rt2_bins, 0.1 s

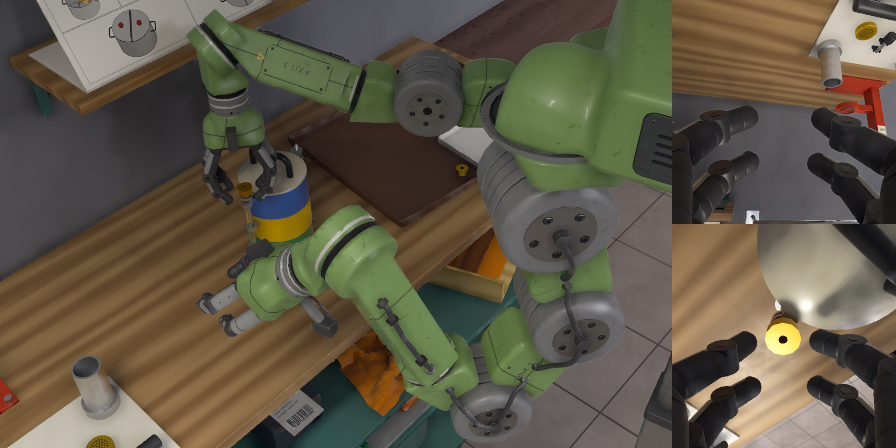R 610 80 201, -5 6 -100, -78 -63 0, 35, tips 18 -26 147, 18 25 147, -18 24 146, -18 -25 147. L 421 322 276, 75 1 -67, -2 100 0, 35, tips 18 26 147, 18 -26 146, -18 -26 146, -18 26 146. Base. Camera -103 784 997, 45 -59 -67, -83 -56 -6

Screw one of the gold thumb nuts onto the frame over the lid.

0 127 125 128 128 128 171 183 128 128 128 128 128 128 128 128 128 128 128 128 128 128 128 128 128 128 182 128 128 128 128 128 128 128 128 128 128 128 128 128 128 128
